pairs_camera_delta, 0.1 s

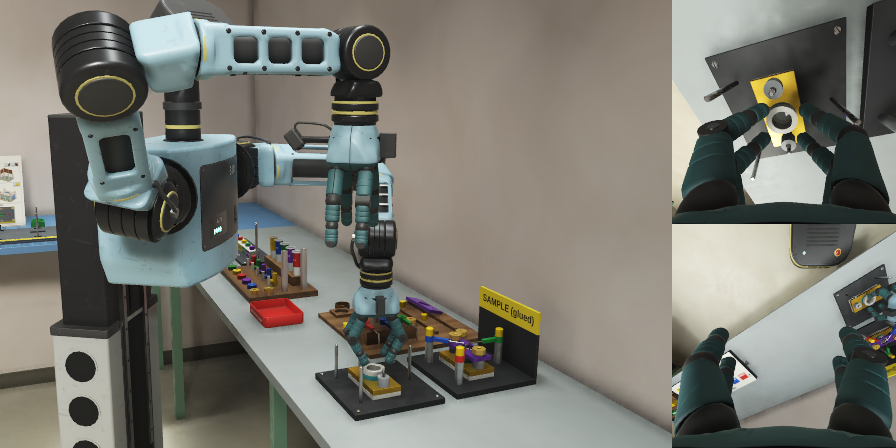R 23 3 911, -1 98 20, 16 -20 97, 112, tips 19 -66 131, 19 66 131, -19 66 131, -19 -66 131. L 72 242 1290, -1 98 20, 99 -2 15, 30, tips 19 23 131, 19 -23 131, -19 -23 131, -19 23 131. Base. Camera 566, 1 -98 -20

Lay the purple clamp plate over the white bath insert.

R: position x=+0 y=+0 z=+0 rotation rx=-0.1 ry=+0.0 rz=+0.0 | L: position x=+17 y=-35 z=+35 rotation rx=-0.2 ry=-9.6 rz=-2.0 grip=+1 thumb thumb_x=+0 thumb_y=+0 thumb_z=+0 index index_x=+0 index_y=+0 index_z=+0 middle middle_x=+0 middle_y=+0 middle_z=+0 ring ring_x=+0 ring_y=+0 ring_z=+0 | base forward=+0 left=+0 turn_left=+0.0
